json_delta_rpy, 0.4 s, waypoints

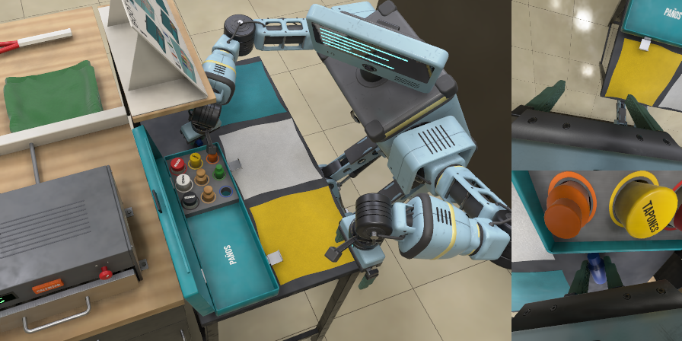R 603 -159 26, 9 -34 -94, 97 25 0, 26. L 406 439 229, 0 0 -100, 0 -100 0, 110. Base. Camera 819 783 1278, -23 -51 -83, -94 35 5

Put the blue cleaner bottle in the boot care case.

{"right": {"position": {"x": -68.2, "y": -19.7, "z": 12.2}, "rotation": {"roll": -2.4, "pitch": 2.9, "yaw": 17.3}, "grip": 0.19}, "base": {"forward": 0.0, "left": -0.1, "turn_left": 0.0}}
